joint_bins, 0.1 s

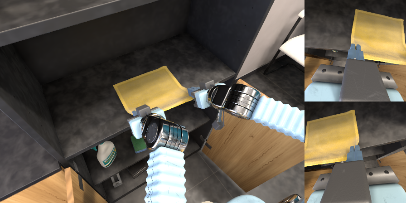R joints -88 13 -59 93 -40 50 45, 545 -91 913, 76 -5 -65, -7 -100 0, 3. L joints -8 5 25 94 -49 52 41, 558 121 914, 76 -4 -65, -6 -100 0, 3. Torso joints 242. Camera 242 250 1437, 52 -30 -80, -51 -86 0

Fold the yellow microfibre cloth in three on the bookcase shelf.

151 141 138 104 152 142 107 0 125 144 128 102 132 148 117 0 128
